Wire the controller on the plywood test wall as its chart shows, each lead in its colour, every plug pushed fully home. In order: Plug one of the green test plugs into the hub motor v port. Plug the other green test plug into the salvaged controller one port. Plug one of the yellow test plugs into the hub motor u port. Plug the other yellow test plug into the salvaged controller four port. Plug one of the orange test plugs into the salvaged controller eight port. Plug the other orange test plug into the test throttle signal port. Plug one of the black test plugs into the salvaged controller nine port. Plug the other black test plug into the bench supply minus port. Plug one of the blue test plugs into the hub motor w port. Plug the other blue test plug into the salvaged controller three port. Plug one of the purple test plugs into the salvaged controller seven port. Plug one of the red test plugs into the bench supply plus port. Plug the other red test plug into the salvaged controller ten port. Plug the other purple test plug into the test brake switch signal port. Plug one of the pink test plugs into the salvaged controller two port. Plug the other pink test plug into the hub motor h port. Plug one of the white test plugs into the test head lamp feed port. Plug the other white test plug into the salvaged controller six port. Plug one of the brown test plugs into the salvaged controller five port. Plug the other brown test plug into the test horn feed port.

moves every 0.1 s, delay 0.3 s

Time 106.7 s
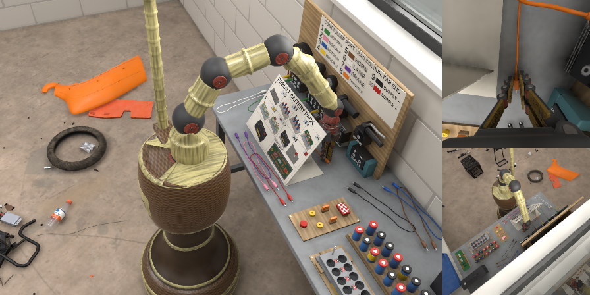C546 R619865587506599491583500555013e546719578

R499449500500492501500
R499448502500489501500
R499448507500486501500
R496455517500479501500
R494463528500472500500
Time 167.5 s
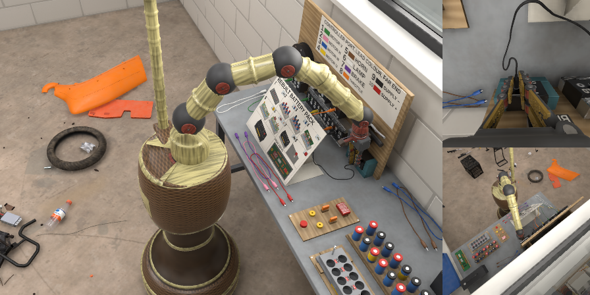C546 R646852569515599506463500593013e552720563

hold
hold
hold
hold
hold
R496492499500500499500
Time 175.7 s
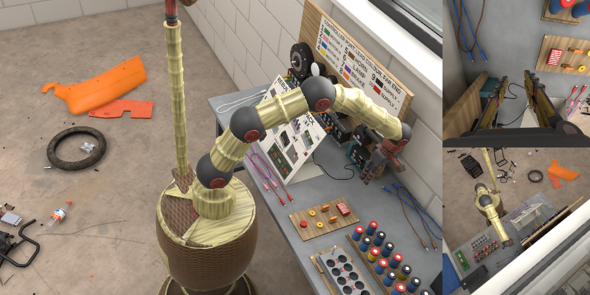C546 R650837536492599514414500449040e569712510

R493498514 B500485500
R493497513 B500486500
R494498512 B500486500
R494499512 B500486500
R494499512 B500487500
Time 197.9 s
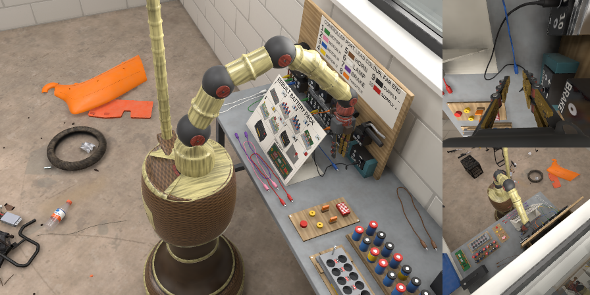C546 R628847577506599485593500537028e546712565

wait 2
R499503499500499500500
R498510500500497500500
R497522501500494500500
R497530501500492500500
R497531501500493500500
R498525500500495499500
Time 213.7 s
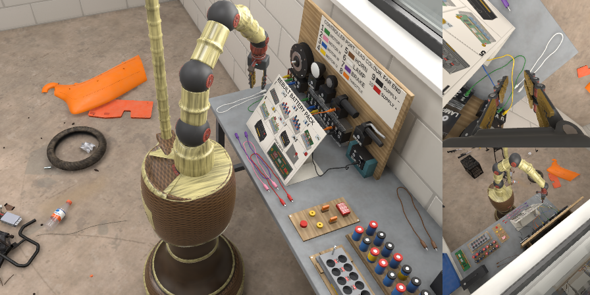C546 R540829671506599514408500539040e497694590

R464498461500487501500
R474498454500486501500
R487498448500487501500
R497499446500487501500
R505503447499487501500
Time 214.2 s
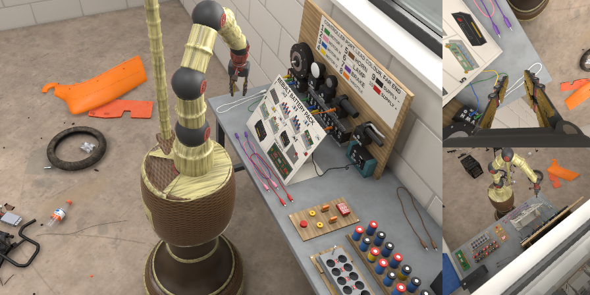C546 R520829657503599516402500519040e488688579

R508509449499487500500
R508521456499485500500
R506531464500484500500
R504539477499485500500
R502540488499486500500
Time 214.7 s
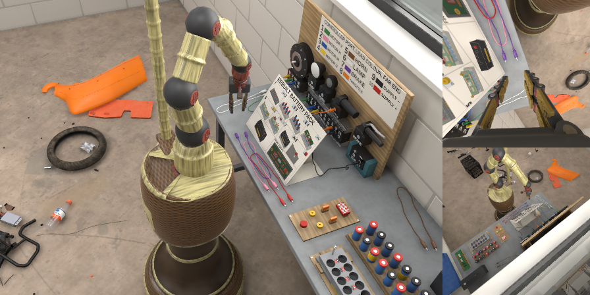C546 R520833628499599516400500492040e484685562

R501531495500490500500
R500520497500494499500
R499507498
R499501498
hold
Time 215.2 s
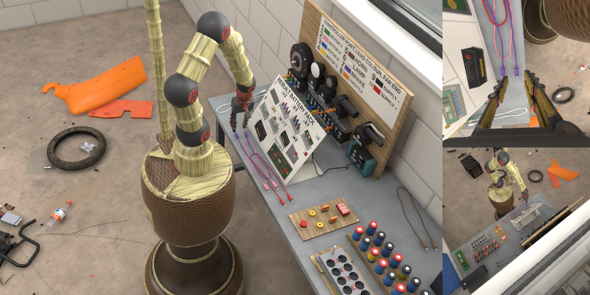C546 R522850622494599515404499471040e491692569

hold
hold
hold
R500498500
hold
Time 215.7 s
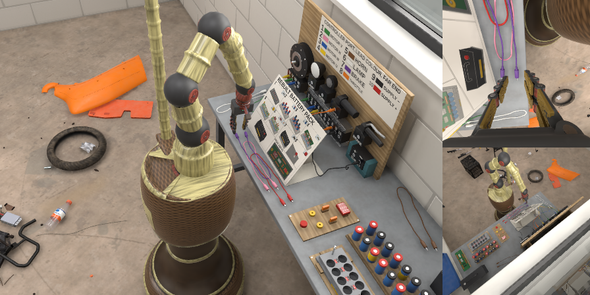C546 R521852622495599515405500470040e492693570

hold
R499499499
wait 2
R499506499501500500486
R499514499
R499524498500501500500
R499528499
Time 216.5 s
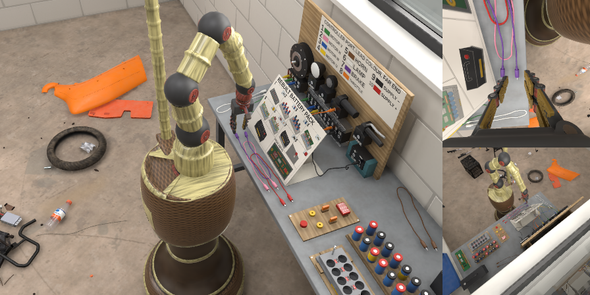C546 R521852623495599515405500470040e493694571

R499525499
R499516498
R499506498
R499501498
hold
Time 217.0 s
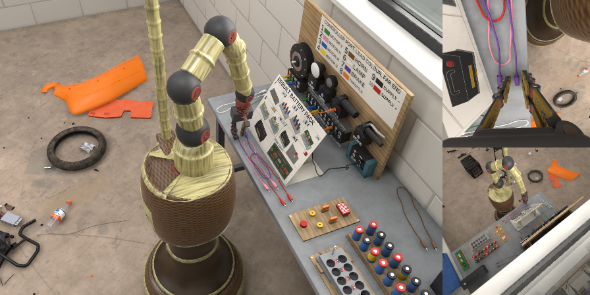C546 R521864623495599514404499471026e498701577

R500500499500500500481
hold
hold
hold
hold
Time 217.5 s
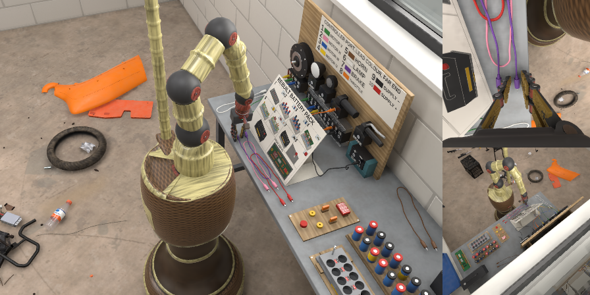C546 R521866622495599515404500471026e498703578

hold
hold
hold
hold
hold
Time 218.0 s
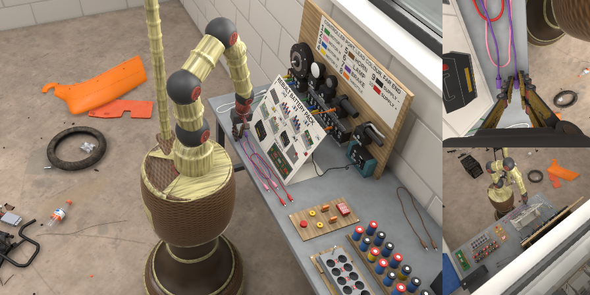C546 R521866622495599514404499471013e498703578

R500492499
R500483499
R501468498500501500500
R502456495499502500500
R505447494497503499500
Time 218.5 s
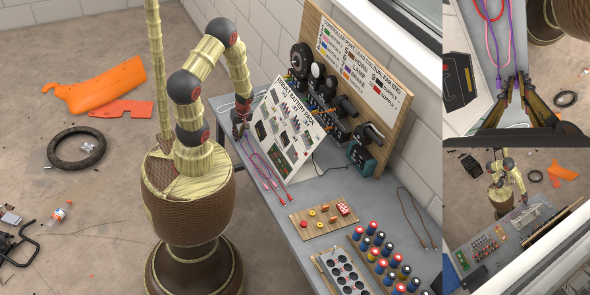C546 R521865622495599515404500471013e498702578

R506444492495504499500
R508444490494505499500
R510445487495506499500
R512446482495507500500
R514449476496509500500
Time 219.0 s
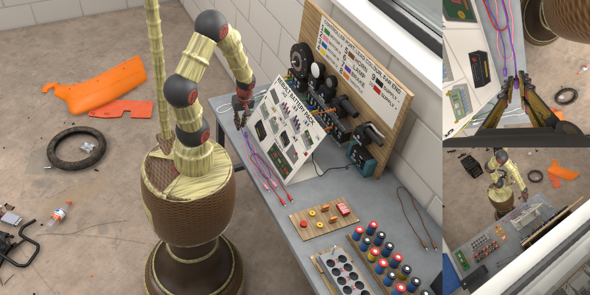C546 R523843620497599513403500475013e489688565

R517454469496512500500
R519459463496513500500
R521463460497514500500
R522466458497515500500
R521468456497516500500
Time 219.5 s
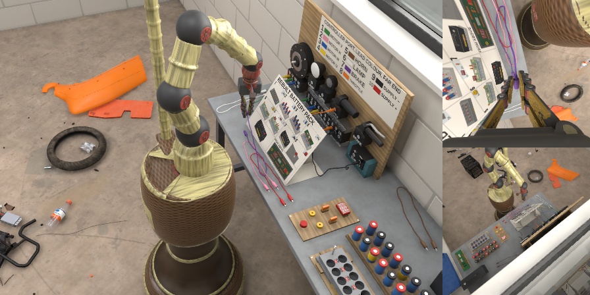C546 R529817610499600507401500490013e475680548

R521468455497516500500
R521468455497516500500
R522467455497516500500
R522467456497516500500
R522467456497516500500
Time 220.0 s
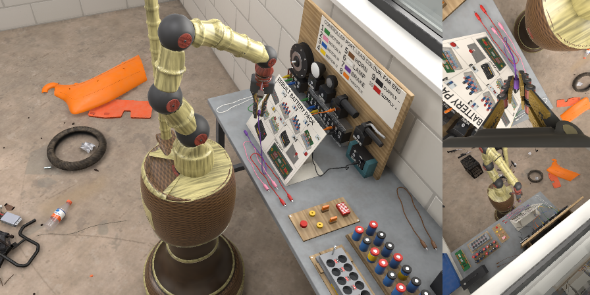C546 R540799588500600504401499517013e463678539

R522468456497517500500
R522467456498518500500
R522467456498518500500
R521466456498517500500
R521464458498518500500
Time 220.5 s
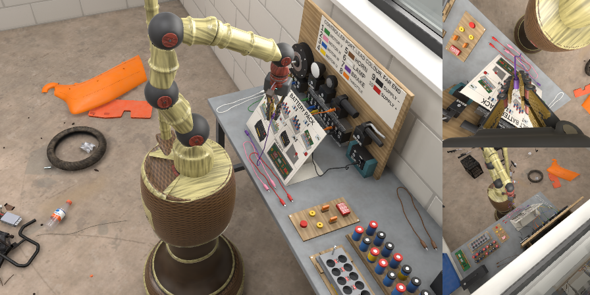C546 R552781564500600502412499547013e457677542

R520461460499518500500
R518457464499517500500
R516453469499516499500
R513449476500514499500
R510445481500513499500
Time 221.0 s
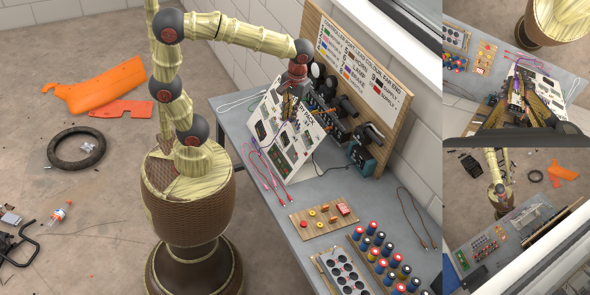C546 R562765544500600502429499570013e460676545

R507443488500511498500
R505442493501510498500
R503442497501509498500
R502442498501508498500
R502444499501508498500
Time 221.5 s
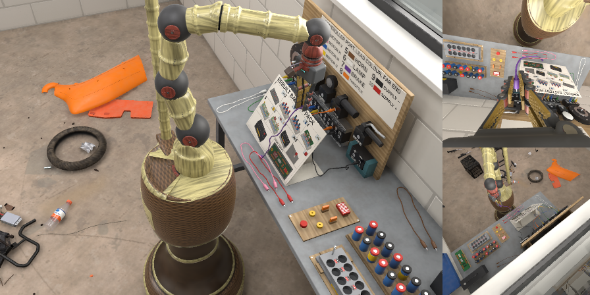C546 R568739533503600502448500586013e463674546

R502449499501507498500
R501462499501505499500
R501475499501504499500
R500488499
hold
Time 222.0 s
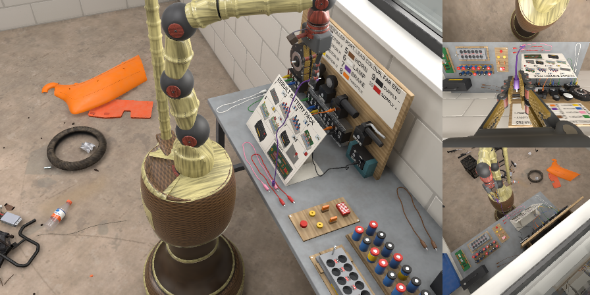C546 R570710532507600503461500592013e467672546

R499498500
R499498500
hold
hold
R498499499
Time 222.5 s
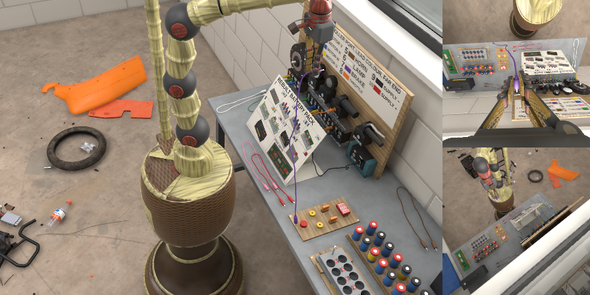C546 R570704532508600504465500594013e469672545

hold
R498499500
hold
hold
hold
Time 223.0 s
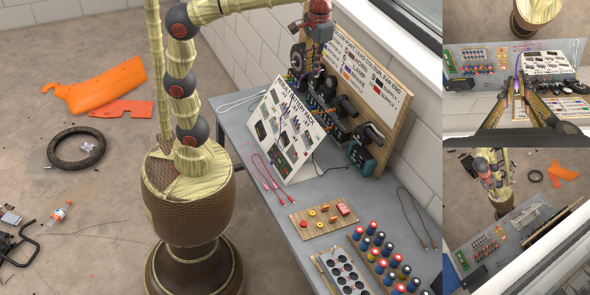C546 R570704532508600504465500594013e469672545

hold
hold
hold
hold
hold
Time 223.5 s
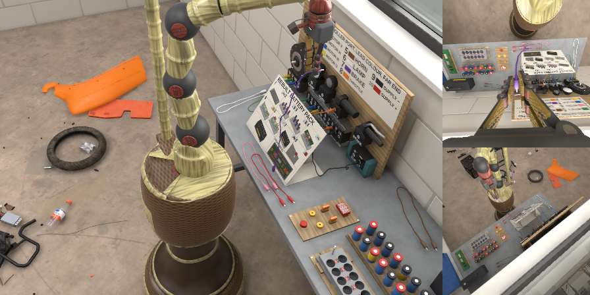C546 R570704532508600504465500594013e469672545

hold
hold
hold
hold
hold
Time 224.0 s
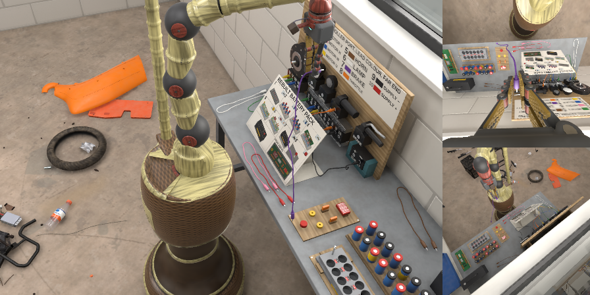C546 R570704532508600504465500594013e469672545

hold
hold
hold
hold
hold
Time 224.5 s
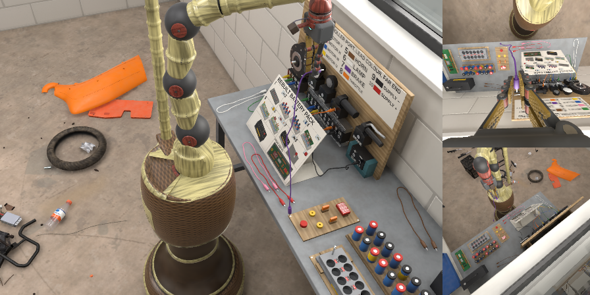C546 R570704532508600504465500594013e469672545

hold
hold
hold
hold
hold
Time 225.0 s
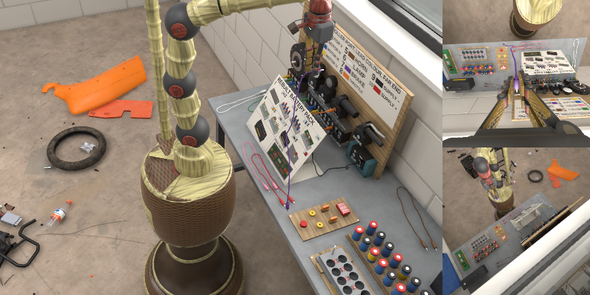C546 R570704532508600504465500594013e469672545

hold
hold
hold
hold
hold
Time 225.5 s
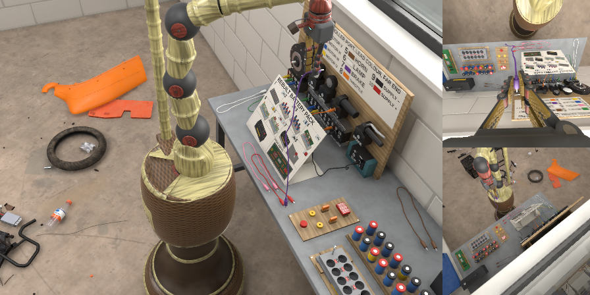C546 R570704532508600504465500594013e469672545

hold
hold
hold
hold
hold
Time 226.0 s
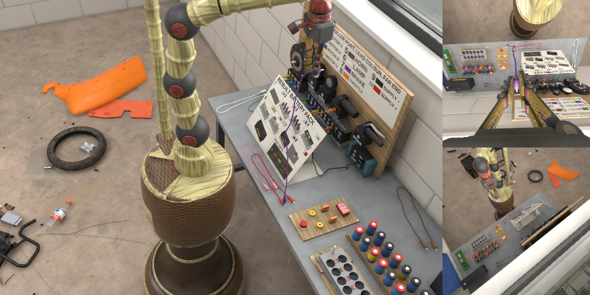C546 R570704532508600504465500594013e469672545

hold
hold
hold
hold
hold
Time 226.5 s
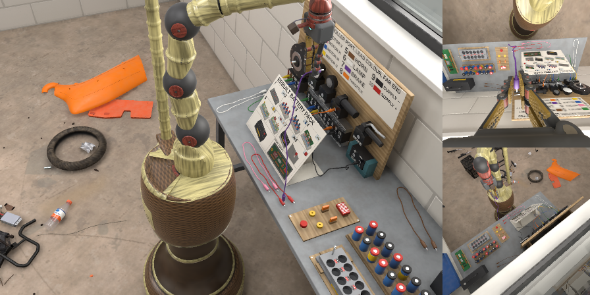C546 R570704532508600504465500594013e469672545

hold
hold
hold
hold
hold
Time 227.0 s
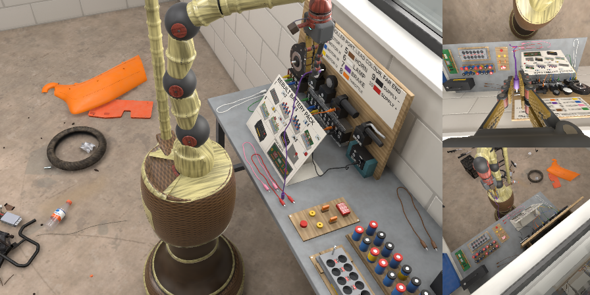C546 R570704532508600504465500594013e469672545

hold
hold
hold
hold
hold
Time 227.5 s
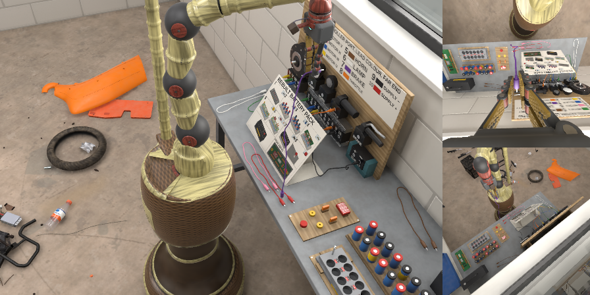C546 R570704532508600504465500594013e469672545

hold
hold
hold
hold
hold
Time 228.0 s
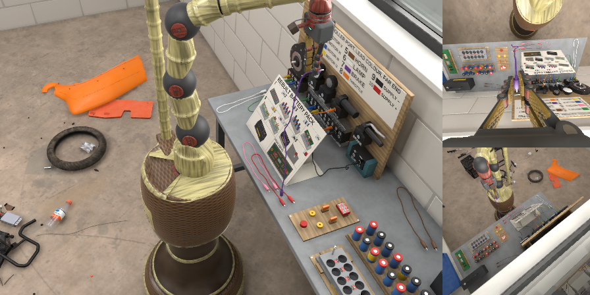C546 R570704532508600504465500594013e469672545

hold
hold
hold
hold
hold
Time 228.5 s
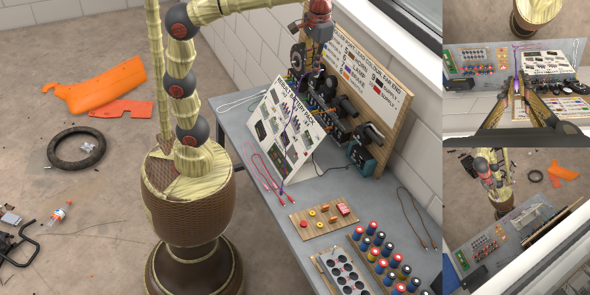C546 R570704532508600504465500594013e469672545

hold
hold
hold
hold
hold
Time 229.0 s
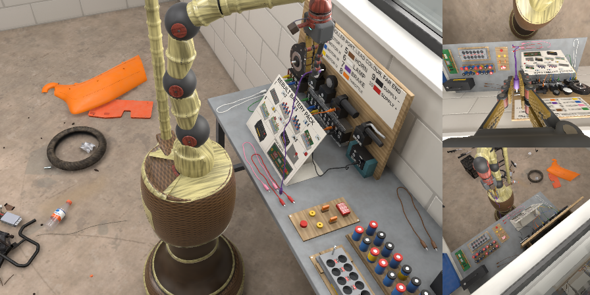C546 R570704532508600504465500594013e469672545

hold
hold
hold
hold
hold
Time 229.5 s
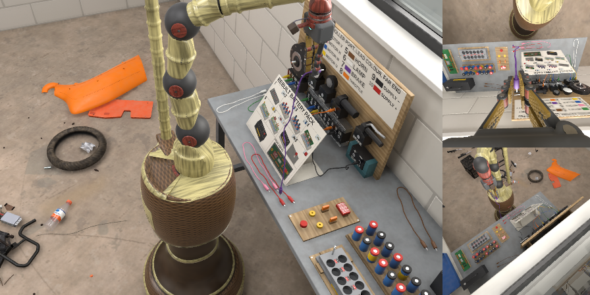C546 R570704532508600504465500594013e469672545

hold
hold
R520499502501500496500
R542499505503500492500
R554500507504500491500
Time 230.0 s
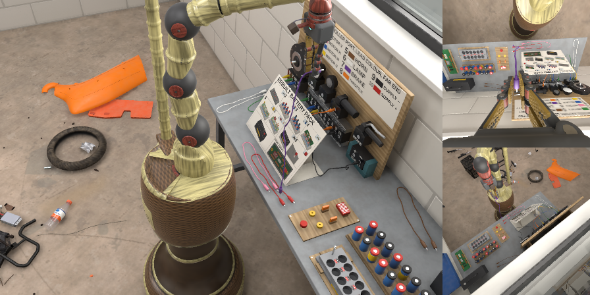C546 R570704532508600504465500594013e469672545

R554501506504500490500
R551500506504500489500
R549499506504500488500
R550499507504500488500
R552501507504500488500
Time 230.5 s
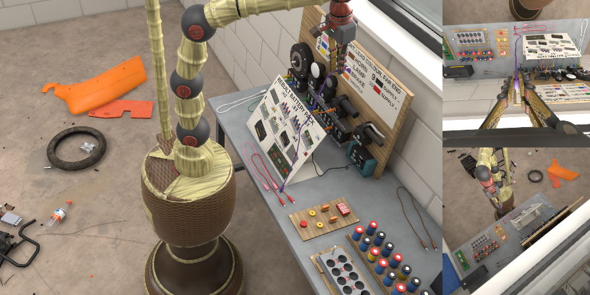C546 R593704535521597508465499594013e480672544

R553503507504500489500
R553504507504500489500
R552504507504500489500
R551505507504500488500
R551506507504500488500
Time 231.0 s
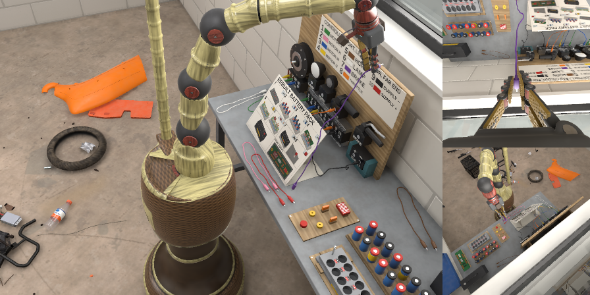C546 R621706538538591515464500593013e495674542

R548507507504500489500
R530503505
R510500502501501496500
hold
R494496500500500499500
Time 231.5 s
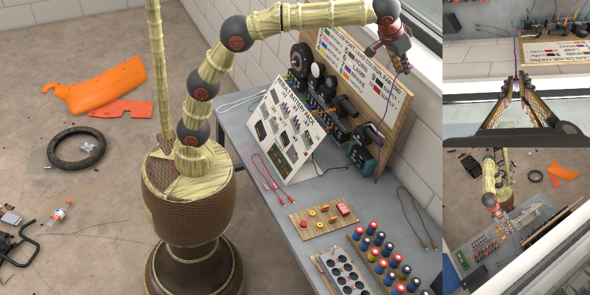C546 R647710541553582521464500593013e509679540

hold
hold
hold
hold
R497497501
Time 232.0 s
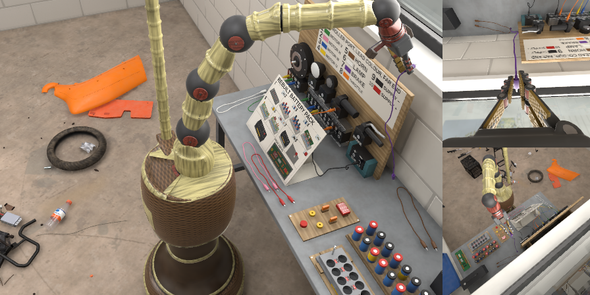C546 R648709541555581521465500594013e510679540

R497496502
hold
hold
hold
hold
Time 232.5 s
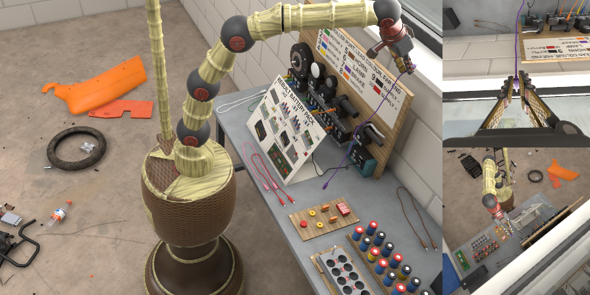C546 R648709542555581521465500594013e510679540

hold
hold
hold
hold
hold
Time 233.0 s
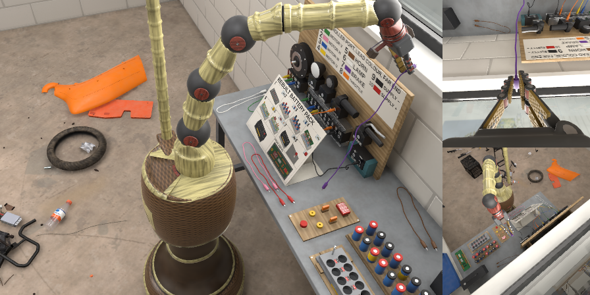C546 R648709542555581521465500594013e510679540

hold
hold
hold
hold
hold
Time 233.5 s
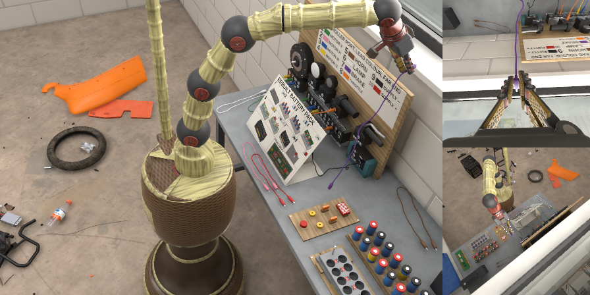C546 R648709542555581521465500594013e510679540

hold
hold
hold
hold
hold
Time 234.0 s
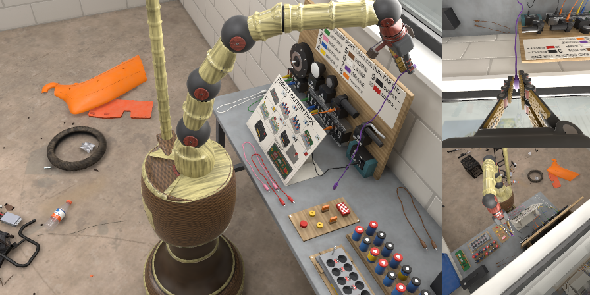C546 R648709542555581521465500594013e510679540

hold
hold
hold
hold
hold
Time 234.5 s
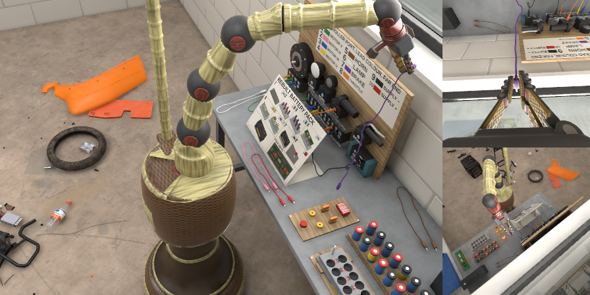C546 R648709542555581521465500594013e510679540

hold
hold
hold
hold
hold
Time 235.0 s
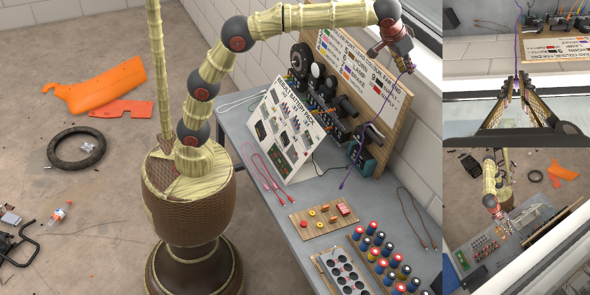C546 R648709542555581521465500594013e510679540

hold
hold
hold
hold
hold
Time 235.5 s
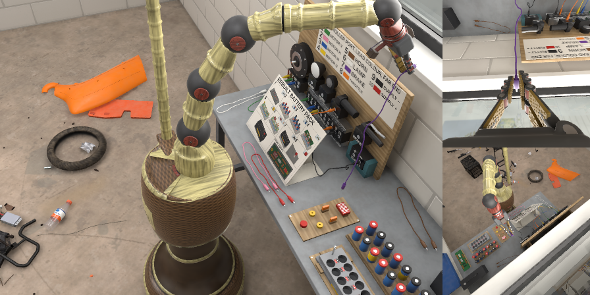C546 R648709542555581521465500594013e510679540

hold
hold
hold
hold
hold
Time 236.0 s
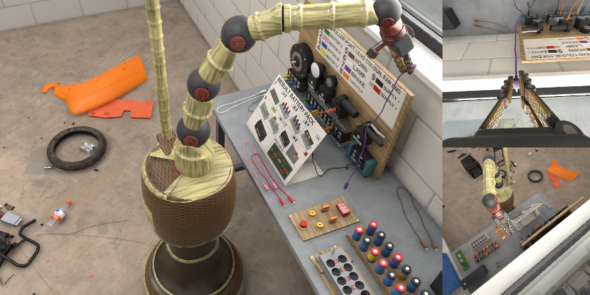C546 R648709542555581521465500594013e510679540

hold
hold
hold
hold
hold
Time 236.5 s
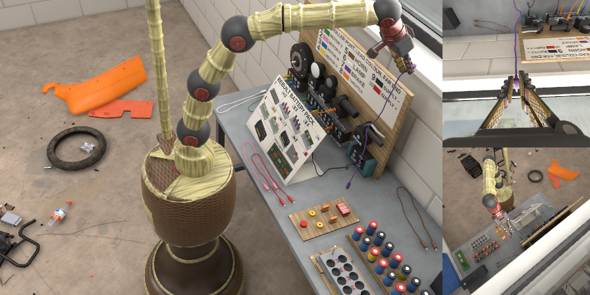C546 R648709542555581521465500594013e510679540

hold
hold
hold
hold
hold
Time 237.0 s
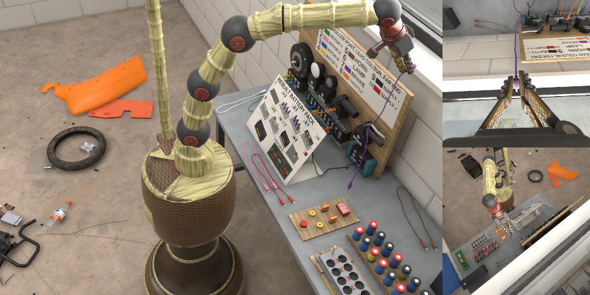C546 R648709542555581521465500594013e510679540

hold
hold
hold
hold
hold
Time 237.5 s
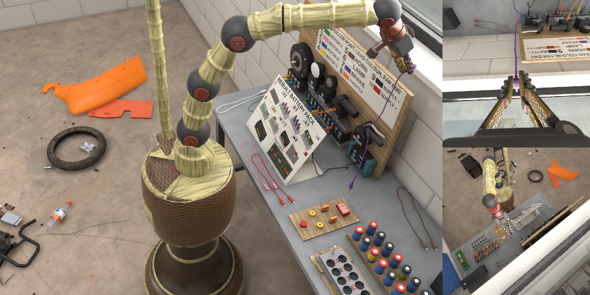C546 R648709542555581521465500594013e510679540

hold
hold
hold
hold
hold
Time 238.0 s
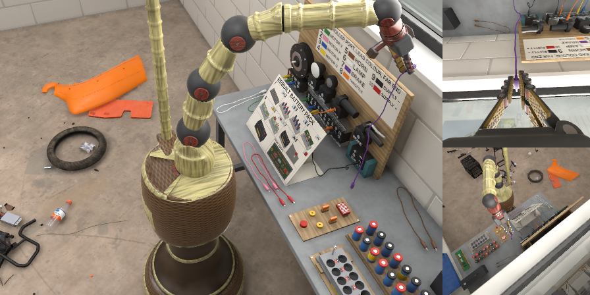C546 R648709542555581521465500594013e510679540

hold
hold
hold
hold
hold
